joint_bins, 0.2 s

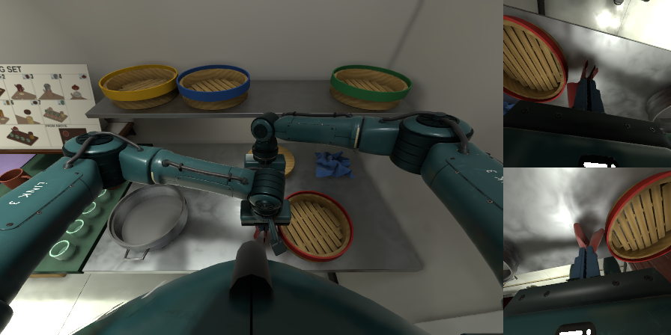R joints 83 15 -99 77 97 -83 -118, 456 -36 148, -22 0 -98, 0 -100 0, 2. L joints 77 11 -100 108 65 -83 101, 348 -34 134, 15 -2 -99, 0 100 -2, 4. Torso joints 481. Base. Head 0 46. Camera 110 0 610, 70 0 -72, 0 -100 0

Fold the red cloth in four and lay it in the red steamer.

129 139 125 136 128 130 125 2 125 117 129 117 128 129 128 4 129 128 128 128 128 128
